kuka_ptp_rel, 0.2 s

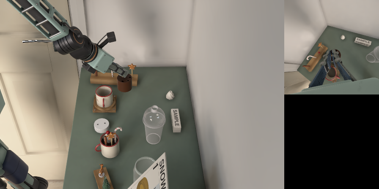R joints -41 20 -15 129 -63 -18 50, 477 301 1012, 45 47 -76, 72 -69 1, 7. Torso joints 400. Camera 632 -671 1842, -6 72 -69, 100 9 1

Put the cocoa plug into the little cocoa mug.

PTP_REL {A1 4.30, A2 -0.50, A3 0.78, A4 0.66, A5 -10.97, A6 -6.41, A7 0.96}
GRIP(0.3)
